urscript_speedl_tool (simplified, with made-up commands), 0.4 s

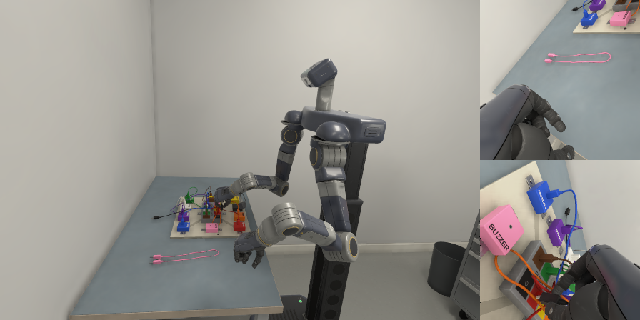R -63 585 1199, -6 80 59, -99 0 -10, 2, tips 16 33 125, 17 56 125, 7 45 62, -10 43 56, -22 42 51. L 57 520 685, 6 99 12, 88 0 -48, 9, tips 14 -30 124, 15 -64 125, 6 -44 74, -10 -40 66, -21 -39 60. Base. Camera 1485, 1 27 96, 100 -5 0

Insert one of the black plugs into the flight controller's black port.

right: speedl(in_tool([0.017, 0.038, 0.022, 0.00, 0.00, 0.00]), a=5)
right: rq_move(255)
right: set_thumb([-0.003, 0.003, 0.000])
right: set_index([-0.001, 0.004, 0.003])
right: set_middle([0.000, 0.000, 0.000])
right: set_ring([0.000, 0.000, 0.000])
right: set_little([0.000, 0.000, 0.000])
left: speedl(in_tool([0.000, 0.000, 0.000, 0.00, 0.00, 0.00]), a=5)
left: rq_move(231)
left: set_thumb([0.000, 0.000, 0.000])
left: set_index([0.000, 0.000, 0.000])
left: set_middle([0.000, 0.000, 0.000])
left: set_ring([0.000, 0.000, 0.000])
left: set_little([0.000, 0.000, 0.000])
set_base([0.000, 0.000, 0.000])
